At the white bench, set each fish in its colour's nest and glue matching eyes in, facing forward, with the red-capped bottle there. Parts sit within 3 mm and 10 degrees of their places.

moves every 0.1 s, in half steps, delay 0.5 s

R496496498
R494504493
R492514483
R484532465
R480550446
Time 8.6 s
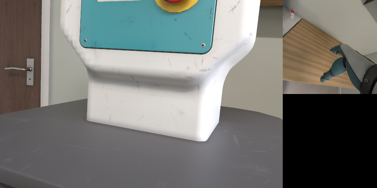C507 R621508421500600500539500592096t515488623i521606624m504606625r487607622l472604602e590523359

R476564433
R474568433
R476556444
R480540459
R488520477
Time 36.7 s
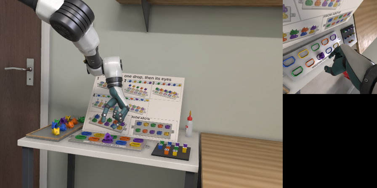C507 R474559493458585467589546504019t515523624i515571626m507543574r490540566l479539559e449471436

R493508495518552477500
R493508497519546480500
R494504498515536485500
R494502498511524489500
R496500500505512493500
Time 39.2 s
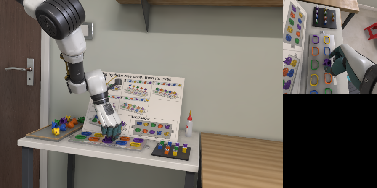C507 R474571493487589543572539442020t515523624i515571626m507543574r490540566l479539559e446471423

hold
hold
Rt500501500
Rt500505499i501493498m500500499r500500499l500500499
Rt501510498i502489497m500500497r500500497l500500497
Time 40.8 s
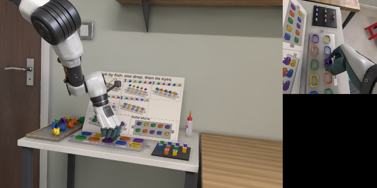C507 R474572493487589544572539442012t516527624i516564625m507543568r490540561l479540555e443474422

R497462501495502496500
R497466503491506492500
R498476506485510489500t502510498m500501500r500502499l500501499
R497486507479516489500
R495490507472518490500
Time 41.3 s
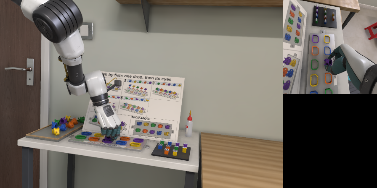C507 R474571493487589544572539443012t514527624i516564625m507543564r491541557l479540552e445472422

R492492508466520494500
R491494507461522499500
R488500508462522501500
R487512505468518504500
R490518502477514503500
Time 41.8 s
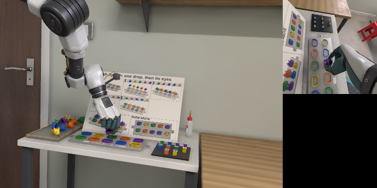C507 R475565494496594535570527434013t515527624i516564625m507545563r490543556l478542551e446471425

R494518499
R496512498496502498500
hold
hold
hold
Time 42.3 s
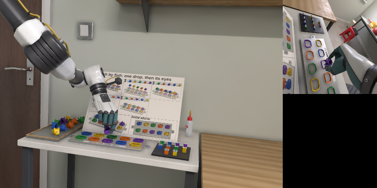C507 R473565494500600506558505418013t515527624i516564625m507545563r490543556l478542551e431497438

hold
hold
R499498502
R501498503
hold
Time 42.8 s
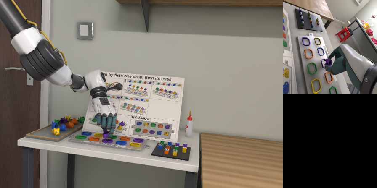C507 R472568494500600501555500416013t515527624i516564625m507545563r490543556l478542551e427501442

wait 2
R500500500501496507500
R500504500505490515500
R501504498505486519500
R502504496505486519500
R499506497503492512500
R498506499
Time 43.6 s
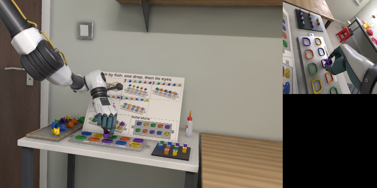C507 R472569494500600501555501416013t515527624i516564625m507545563r490543556l478542551e426501443

R497506501
R497502501
R497500497
R496500494
hold
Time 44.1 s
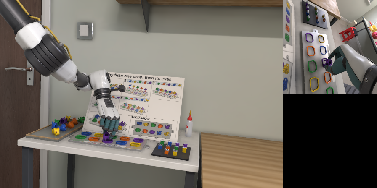C507 R472570493487599503561511422013t515527624i516564625m507545563r490543556l478542551e431497440

R496502498
R498504499
R498506499t501508498i501493498
Rt500503500i500498500
Rt500499500i500502500
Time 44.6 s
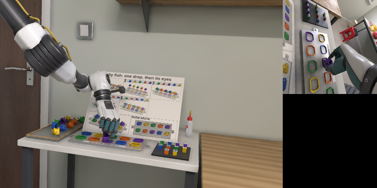C507 R472572493486599504562511422013t515527624i516564625m507545563r490543556l478542551e431497440

Rt500498500i500504501
Rt500497500i500504500
hold
Rm500500501r500500501l500500501
Ri500502501m500499505r500498504l500498504
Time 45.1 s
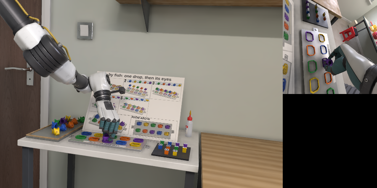C507 R472572493486599504562511422014t516526624i516563624m507545563r490543556l478542551e430498440

Ri500502501m500500506r500499503l500499503
Ri500502501m499500506r500498506l500499504
Rt499500500m499500506
Ri499501500m500499504r500500504l501498504
Rm500499504r500500503l501498503
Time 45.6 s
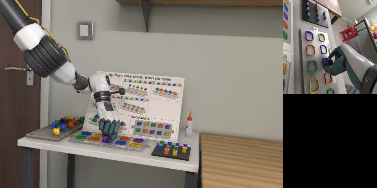C507 R472573493486599504561512422020t516522625i515568625m507545563r490543556l478542551e430498440

Rm500500502l501499503
R499494502r500500502
R499488502m500500501r500500502
R499480502l500500501
R498470499
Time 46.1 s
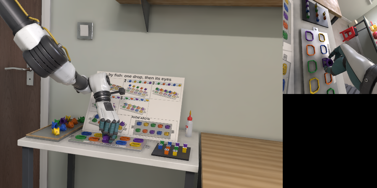C507 R472573493486599504561512422021t515522625i515571626m506544572r490541563l478540556e430498440

R497468501
R497474501
R497484501
hold
hold
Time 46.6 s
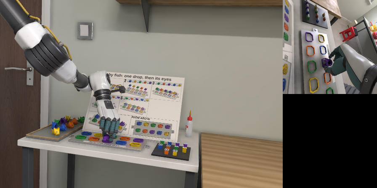C507 R472571493486599504561512422021t515522625i515571626m506543574r490541566l479539559e431497440

hold
R496494494
R492490488502500501500
R490486478
R486486472
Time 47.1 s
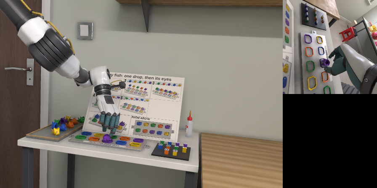C507 R472567493486599504561511422021t515522625i515571626m506543574r490541566l479539560e434493438

R486488472
R489490480498500499500
R493494491
hold
hold
R501496503499492502500t500501500
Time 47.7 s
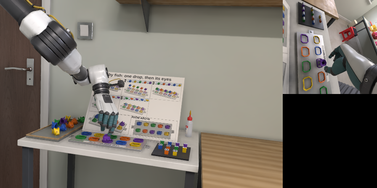C507 R471565489486599505561512422021t515522625i515571626m506543574r490541566l479539560e438487433

R500496504499482502500
R501494507500468504500
R502494512499454506500
R503492514498446506500
R503492514496444505500
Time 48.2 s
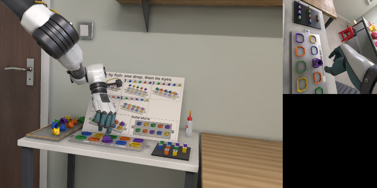C507 R469564486486599504561512422021t515522625i515571626m506543574r490541566l479539560e440484431

R501492513497442503500
R501492513495442502500
R501492513493442501500
R500494515491442501500
R498494514491442501500
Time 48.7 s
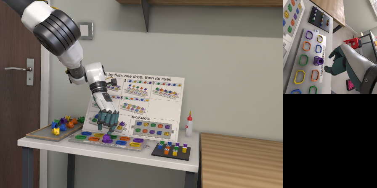C507 R470563488482598498582514444020t515523625i515571626m506543574r490541566l479539560e442481429

R496496514490442498500
R496496514490442498500
R495498511488444497500
R497498512487442495500
R495500511488442493500
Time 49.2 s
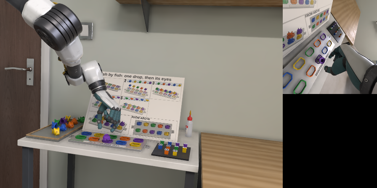C507 R471562490484597484599514491020t515523625i515571626m506543574r490541566l479539560e443478426

R492502509488444493500
R491504507485444494500
R489508506485446494500
R490508504488450493500
R490508502490462493500
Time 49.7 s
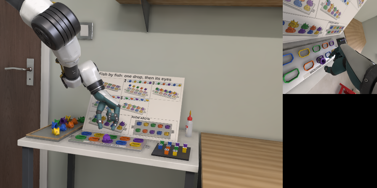C507 R471562493499595469591514539020t515523625i515571626m506543574r490541566l479539560e442478424

R493504501493474495500
hold
hold
R498496504500500500500
hold
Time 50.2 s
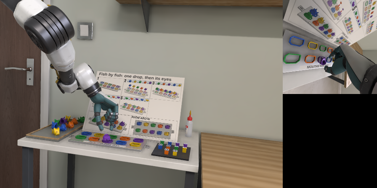C507 R470564494521590463564516575020t515523625i515571626m506543574r490541566l479539560e439481420

hold
R496498500502498496500
R494500499503496493500
R490504498506494485500
R489506500509492480500
R487510499508494482500
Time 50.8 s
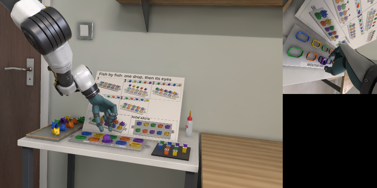C507 R470564494527589463555517582020t515523625i515571626m506543574r490541566l479539560e438481419

R492514499506494485500
R496518498
R498520499
R500516500
R500510500
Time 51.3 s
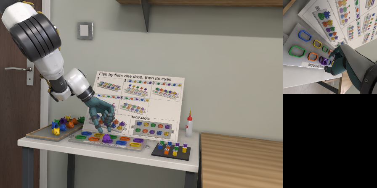C507 R469566494539587469552507585020t515523625i515571626m506543574r490541566l479539560e433486416

hold
hold
hold
Rt500506500i500493500
hold
